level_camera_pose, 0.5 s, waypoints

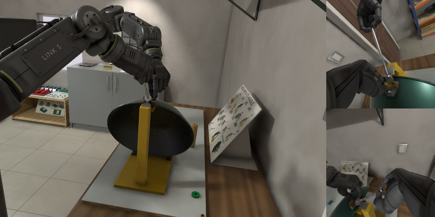R -42 135 630, 11 70 71, 99 1 -17, 0, tips 15 30 90, 16 46 92, 5 37 56, -8 35 50, -18 34 45. L -14 221 741, 0 100 0, -44 0 90, 2, tips 12 -30 104, 13 -51 105, 6 -38 53, -8 -34 48, -18 -34 43. Base. Camera 538, 3 33 94, 100 -8 0
R490534407511570571599501483000t500500500i500500500m500500500r500500500l500500500 L496555435500600500456500590002t500500500i500500500m500500500r500500500l500500500 B500500500

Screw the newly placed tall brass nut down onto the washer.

R489534407512570571598500483001t500503499i500498499 L496555435500600500402500519002t500499500i500501500m500501501r500500501l501500500
